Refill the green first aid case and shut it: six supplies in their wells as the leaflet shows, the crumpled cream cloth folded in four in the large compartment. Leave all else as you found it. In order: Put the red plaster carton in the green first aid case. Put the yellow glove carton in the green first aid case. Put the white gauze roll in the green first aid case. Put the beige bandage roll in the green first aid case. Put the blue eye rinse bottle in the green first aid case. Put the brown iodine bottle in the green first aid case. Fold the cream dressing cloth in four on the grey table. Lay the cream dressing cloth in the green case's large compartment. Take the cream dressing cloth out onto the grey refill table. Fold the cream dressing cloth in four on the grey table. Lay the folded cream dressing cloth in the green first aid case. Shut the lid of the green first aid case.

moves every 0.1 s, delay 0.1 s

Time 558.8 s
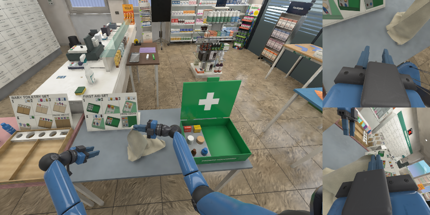C543 R458652369402506520504412547003e539655281 L398684350537570561586499449040e428659255

R513514500489514504500 L501501505497493502500
R513514500489513504500 L502500504497494502500
R513514500489513504500 L502500504497494502500
R512513501489513504500 L501501504497494502500
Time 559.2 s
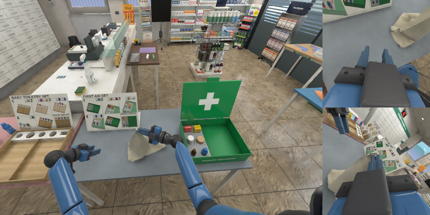C543 R464659369408506539520422559003e543659270 L399684352529574560591499458040e430659255

R511512501488514504500 L501501504497495502500
R511511501488514503500 L502501504496496501500
R511511501489513503500 L502501503497496501500
R510510501489513504500 L502502503497496501500
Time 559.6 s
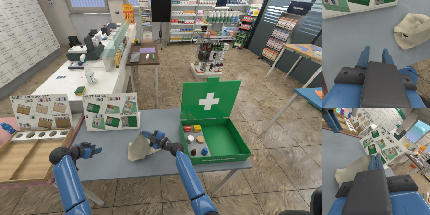C543 R469664369417510555537435566003e545661262 L399685354522578558594500465040e430659256

R510510501489514504500 L502502503497496501500
R511510501489514504500 L502501503497496501500
R511510501489513504500 L502501503497496501500
R511511500489513504500 L502501503497496500500
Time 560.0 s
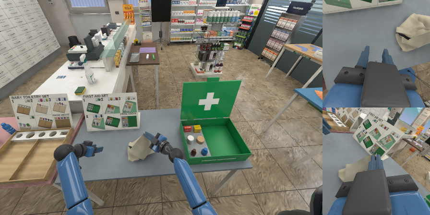C543 R473669370429516569554448567003e546661256 L400686355517581556596500471040e431659257

R511510500489513504500 L501501503497496500500
R511510500488514504500 L501501504497496501500
R511511500488514504500 L502501504497497501500
R511511500489514504500 L502501503497497501500
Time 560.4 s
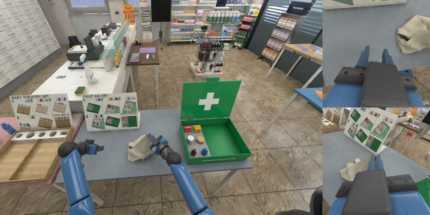C543 R478674370443525578569463562003e548662252 L401686357514584553597499477040e431659259

R512511500489514504500 L502501502497496501500
R512511500488513504500 L502502503497496501500
R512511500488513504500 L502501503497496500500
R511511500489514503500 L502501503497496500500
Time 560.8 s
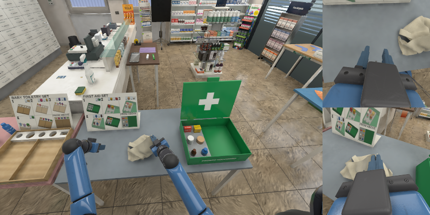C543 R483679370458536583583477552003e548662252 L402687358509586550598499482040e431658261

R511511499489514503500 L502501503497496501500
R511510498489514504500 L502501503497496501500
R511510498489514504500 L502501503497496501500
R511511498489513504500 L502501503497496501500
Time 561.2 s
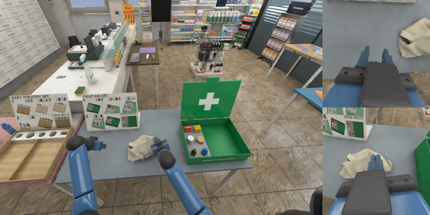C543 R488683369473548583593489536003e547661253 L403688360506588546599500489040e431658263

R510510498489512504500 L502501503497497500500
R507508499492509503500 L502501502498498500500
R505506499494506501500 L501501501498498501500
R503503499497504500500
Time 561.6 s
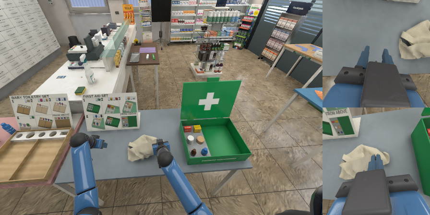C543 R492688369484559579598499520003e545661256 L403688361503590543600500493040e431657265

hold
hold
hold
L510506503497498499497
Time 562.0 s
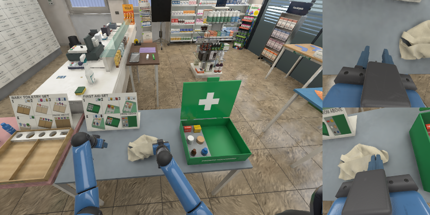C543 R493688369487561578599499517003e544661256 L403689361502591542600500494040e432657265

L521512506493496499497
L531517508489494500500
L538521509486493500500
L541522510485493499500
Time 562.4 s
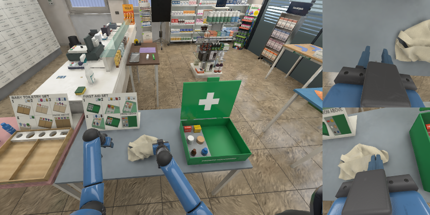C543 R493688369487561578599499517003e544661257 L414695364500595530600499502037e433656269

L541522510486493499500
L539521509487493499500
L536519508487493499500
L529514506490495499500
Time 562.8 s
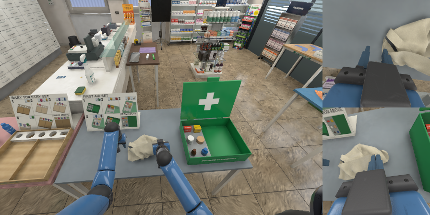C543 R493688369487561578599499517003e544661256 L431705368499600509599500513037e438651282

L520510504493497499500
L510505502
hold
L500499500500500500500
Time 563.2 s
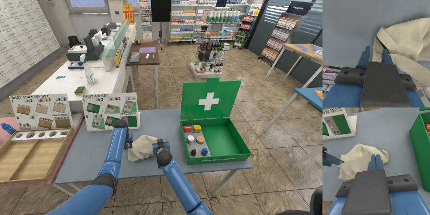C543 R493688369487561578599499517003e544661256 L438708370500600500599500517037e441646290

L500499500
hold
R502500500
R509500500
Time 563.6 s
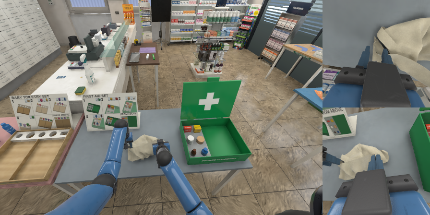C543 R493688369487561578599499517003e544661256 L439708370500600500599500517037e441646290

R516500499
R521499499
R522499499
R519500500
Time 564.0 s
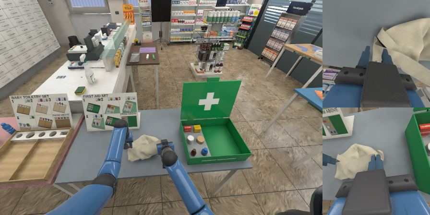C543 R500688369487561578599499517003e546661254 L439708370500600500599500517037e441646290

R515500500
R508499500
hold
R500500499
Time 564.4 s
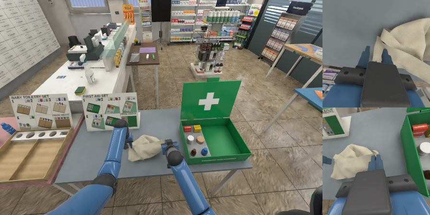C543 R505688369487561578599500517003e548662251 L439708370500600500599500517037e441646290

hold
hold
hold
R496502500 L507507502500502500497
R492504499 L513514504500504500500
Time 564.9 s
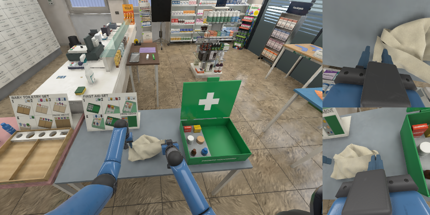C543 R505688368487561578599499517003e548662251 L439709370500600500599500517037e441646290

R490504499 L512519504500504500500
R491504500 L507521502
R492503500 L503520501
R494502499 L500516500
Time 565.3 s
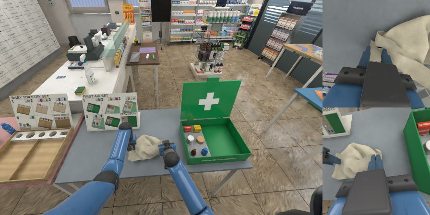C543 R501691368487561578599499517003e547662252 L443717371500600499599500512034e443644293

R497501499499500501500 L500509500
L500503499
R500500500500500500500
L500503499500500500490
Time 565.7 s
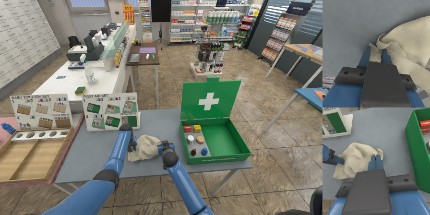C543 R500691368487562578599500517003e547662253 L443720372500600500599500512034e443643294

L500503499499500500490
L499503499499500500490
L499503499499500501490
L499503498499500501490
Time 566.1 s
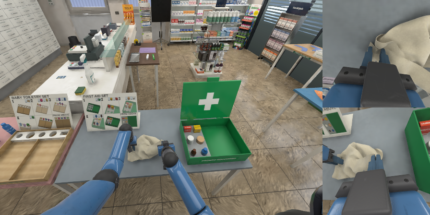C543 R500691368487561578599500517003e547662253 L443720372501600500599499512018e442643294

L499503498499500501491
L499503498500500500493
hold
L499503499499500500495
